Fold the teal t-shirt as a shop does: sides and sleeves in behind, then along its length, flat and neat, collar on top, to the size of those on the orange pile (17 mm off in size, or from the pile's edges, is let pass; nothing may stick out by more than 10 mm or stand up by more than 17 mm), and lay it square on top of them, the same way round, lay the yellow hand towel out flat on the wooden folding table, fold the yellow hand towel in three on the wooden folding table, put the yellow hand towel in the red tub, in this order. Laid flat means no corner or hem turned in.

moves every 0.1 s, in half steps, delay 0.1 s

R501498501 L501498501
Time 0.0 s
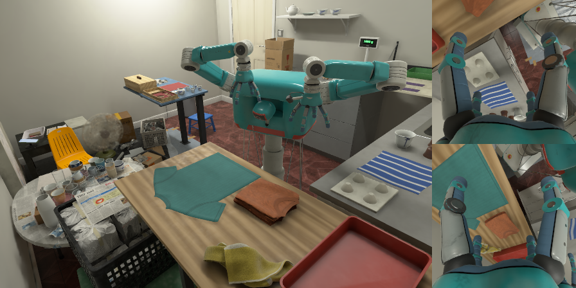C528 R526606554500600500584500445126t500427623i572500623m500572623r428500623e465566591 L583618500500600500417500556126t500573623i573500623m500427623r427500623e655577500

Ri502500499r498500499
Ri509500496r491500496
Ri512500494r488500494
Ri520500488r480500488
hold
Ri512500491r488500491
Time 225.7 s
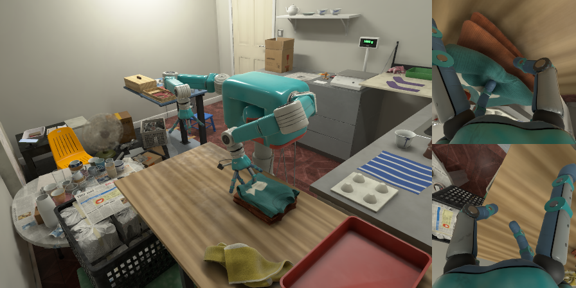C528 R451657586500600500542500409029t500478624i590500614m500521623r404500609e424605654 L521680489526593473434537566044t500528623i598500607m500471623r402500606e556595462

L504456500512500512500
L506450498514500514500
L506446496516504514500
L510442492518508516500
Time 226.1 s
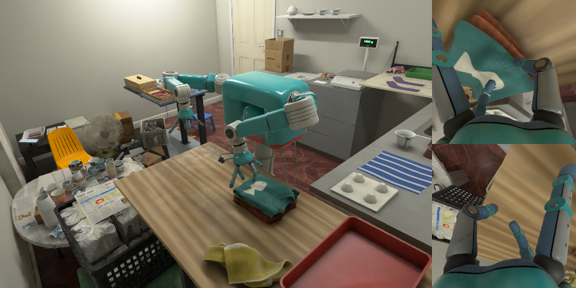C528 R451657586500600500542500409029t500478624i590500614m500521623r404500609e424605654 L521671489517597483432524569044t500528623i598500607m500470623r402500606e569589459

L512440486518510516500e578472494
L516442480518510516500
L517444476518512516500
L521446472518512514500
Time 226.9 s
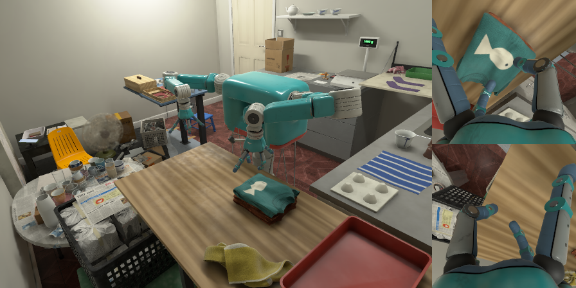C528 R451657586500600500542500409029t500478624i590500614m500521623r404500609e424605654 L527649479496600507441492580044t500528623i598500607m500470623r402500606e599585459

L510484486
L504494496502502502500
hold
hold
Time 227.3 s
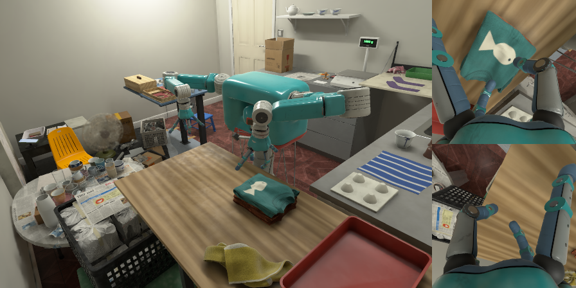C528 R451657586500600500542500409029t500478624i590500614m500521623r404500609e424605654 L529646476492599512444486582044t500528623i598500607m500470623r402500606e605585460

L506500498500492498500
L512500494498486498500
L514502492498484498500
L516504492500482498500
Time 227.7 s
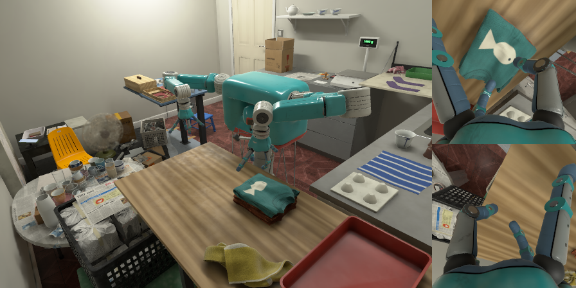C528 R451657586500600500542500409029t500478624i590500614m500521623r404500609e424605654 L530646475493599511440486579044t500528623i598500607m500470623r402500606e606585460

L518504492500478498500
L518504490500476498500
L520504490500476498500
L522506488500474498500
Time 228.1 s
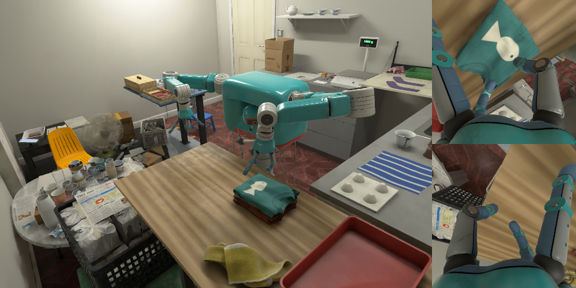C528 R451657586500600500542500409029t500478624i590500614m500521623r404500609e424605654 L534648472492599510427488567044t500528623i598500607m500470623r402500606e611586461

L524506487498472498500
L524506487498470498500
L524506485500468496500
L526506485500468496500
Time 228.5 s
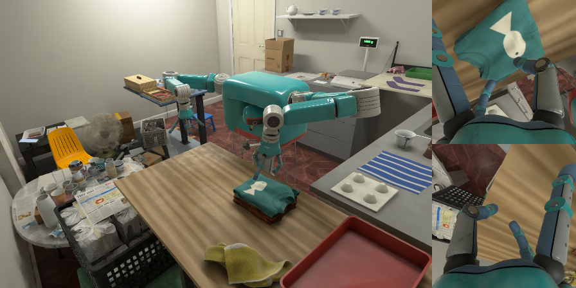C528 R451657586500600500542500409029t500478624i590500614m500521623r404500609e424605654 L538649470492599508416489552044t500528623i598500607m500470623r402500606e615586463

L526508485500468496500
L526508485500468498500
L526508483500466498500
L528508483498466496500
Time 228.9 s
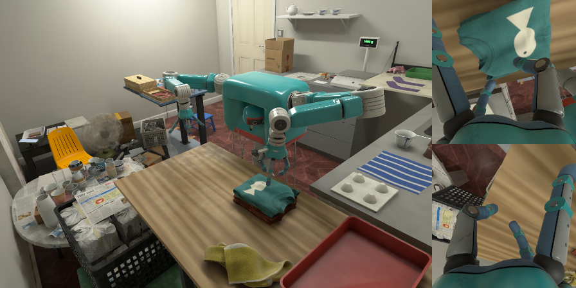C528 R451657586500600500542500409029t500478624i590500614m500521623r404500609e424605654 L543651466493600506405491530044t500528623i598500607m500470623r402500606e620587464

L528508485498466496500
L528506485500466496500
L528506483500466496500
L526508483500466496500
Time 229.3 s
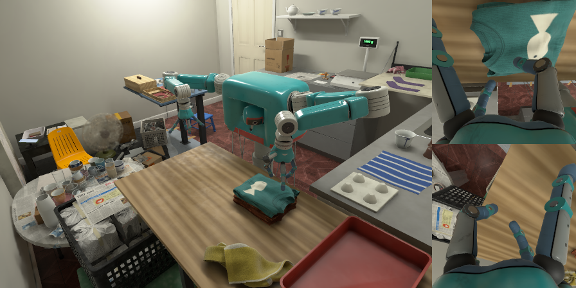C528 R451657586500600500542500409029t500478624i590500614m500521623r404500609e424605654 L549654463494600504400494505044t500528623i598500607m500470623r402500606e624588466

L526508483498466498500
L526508483498468498500
L526506485500468496500
L526506485500468496500
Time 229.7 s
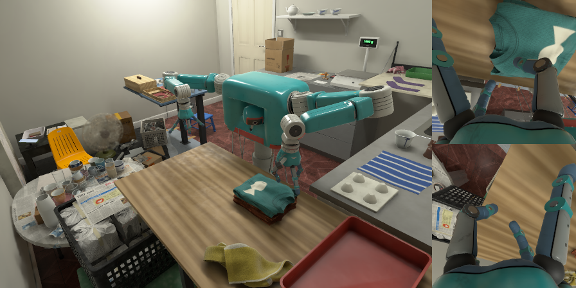C528 R451657586500600500542500409029t500478624i590500614m500521623r404500609e424605654 L555656459495600502402496480044t500528623i598500607m500470623r402500606e628589469

L524506485500468496500
L524508487500470498500
L524506487500472498500
L522506488498474498500
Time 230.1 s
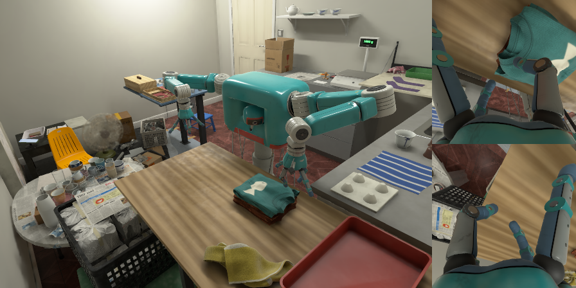C528 R451657586500600500542500409029t500478624i590500614m500521623r404500609e424605654 L560658455497600501411498455044t500528623i598500607m500470623r402500606e632589471

L520504488498474496500
L518504490500476496500
L518504490500478498500
L516504492500480498500
